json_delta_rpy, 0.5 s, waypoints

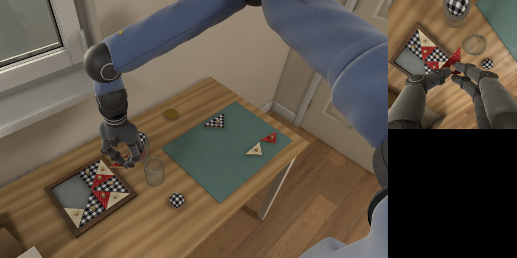R 689 -308 945, -1 0 -100, -92 -38 1, 3, tips 0 -14 176, 15 14 178, -15 8 177. Camera 266 100 1691, 29 -63 -72, -88 -47 6

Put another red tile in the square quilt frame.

{"arm": {"position": {"x": 91.0, "y": 118.4, "z": -91.7}, "rotation": {"roll": 0.2, "pitch": -0.3, "yaw": -1.7}, "grip": 0.00, "thumb": {"thumb_x": 0.0, "thumb_y": 2.9, "thumb_z": -1.0}, "index": {"index_x": 0.0, "index_y": -4.3, "index_z": -1.2}, "middle": {"middle_x": 0.0, "middle_y": 0.1, "middle_z": 0.0}}}
